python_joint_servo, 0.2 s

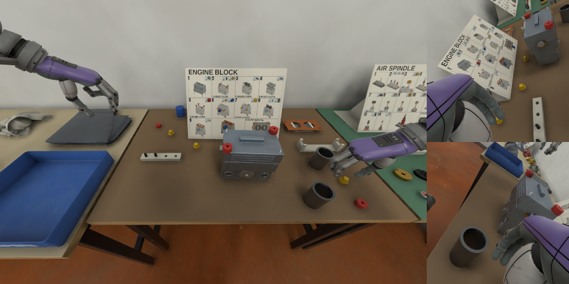R joints 134 87 -112 94 128 -74 -82, 411 -388 912, 1 2 -100, 17 99 2, 44, tips 15 17 124, 23 76 125, 7 76 126, -10 40 66. L joints 128 67 -83 83 117 -77 -44, 537 322 1042, 0 0 -100, -50 86 0, 38, tips 15 -21 124, 23 -73 126, 7 -74 125, -10 -40 66. Torso joints 382. Base. Head 0 45. Camera 183 0 1264, 71 0 -71, 0 -100 0
right.servo_j([2.337, 1.516, -1.948, 1.642, 2.235, -1.283, -1.425])
right.gripper.move(0.044)
right.move_thumb(0.015, 0.017, 0.124)
right.move_index(0.023, 0.076, 0.125)
right.move_middle(0.007, 0.076, 0.126)
right.move_ring(-0.010, 0.040, 0.066)
left.servo_j([2.226, 1.171, -1.455, 1.441, 2.040, -1.343, -0.762])
left.gripper.move(0.038)
left.move_thumb(0.015, -0.021, 0.124)
left.move_index(0.023, -0.073, 0.126)
left.move_middle(0.007, -0.074, 0.125)
left.move_ring(-0.010, -0.040, 0.066)
torso.move(0.382)
base.move(0.000, 0.000, 0.000)
head.move(0.000, 0.785)

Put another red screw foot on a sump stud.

right.servo_j([2.296, 1.484, -1.953, 1.551, 2.256, -1.397, -1.637])
right.move_middle(0.006, 0.077, 0.126)
right.move_ring(-0.010, 0.040, 0.065)
left.servo_j([2.226, 1.170, -1.456, 1.440, 2.039, -1.343, -0.763])
left.move_ring(-0.010, -0.040, 0.065)
head.move(0.000, 0.783)
